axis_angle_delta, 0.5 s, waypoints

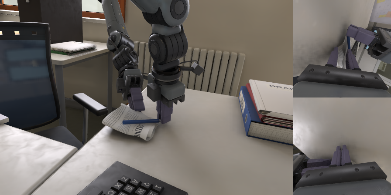R 568 -5 25, 3 26 -96, 69 -70 -17, 6. L 492 4 28, 40 -77 -50, 23 -44 87, 27. Base. Camera 599 -557 291, -14 92 -36, 98 18 7

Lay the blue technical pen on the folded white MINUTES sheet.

right position: -0.5 0.4 0.1; rotation: -0.20 0.98 0.03 1.7; gripper: 0.4
left position: -0.1 0.0 -0.2; rotation: 0.98 0.14 0.16 0.3; gripper: 2.8
base: 0.0 0.0 0.0
